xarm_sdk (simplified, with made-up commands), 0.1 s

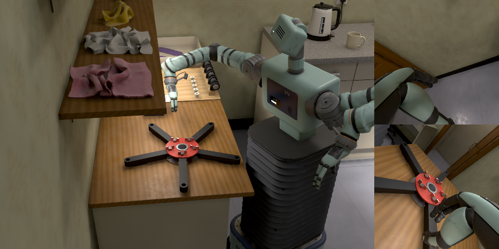R 403 -416 139, 1 0 -100, 46 89 0, 26, tips 13 20 104, 20 59 105, 5 59 105. L 360 468 312, 0 0 -100, -98 -18 0, 81, tips 13 10 103, 18 -89 104, 3 -90 105. Base. Camera 1225 1076 1123, -44 -72 -54, -86 52 0
right.set_servo_cartesian([402.7, -416.0, 139.2, 179.9, 0.5, 152.3])
right.set_gripper_position(278)
right.move_thumb(12.6, 19.7, 104.3)
right.move_index(19.9, 58.6, 105.0)
right.move_middle(5.5, 58.8, 105.3)
left.set_servo_cartesian([359.9, 468.5, 311.9, 179.9, 0.0, -79.8])
left.set_gripper_position(850)
left.move_thumb(12.7, 10.4, 103.3)
left.move_index(17.8, -89.1, 104.3)
left.move_middle(3.4, -89.5, 105.2)
base.move(0.0, 0.0, 0.0)

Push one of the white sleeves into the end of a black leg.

right.set_servo_cartesian([361.1, -458.6, 131.8, 180.1, -0.2, 141.3])
right.set_gripper_position(323)
right.move_thumb(12.6, 16.7, 104.3)
right.move_index(19.9, 61.6, 105.0)
right.move_middle(5.5, 61.8, 105.4)
left.set_servo_cartesian([360.2, 468.7, 311.6, 179.9, 0.1, -79.8])
left.move_thumb(12.7, 10.3, 103.3)
left.move_index(17.8, -89.0, 104.3)
left.move_middle(3.4, -89.5, 105.3)
base.move(0.1, 0.1, 0.0)
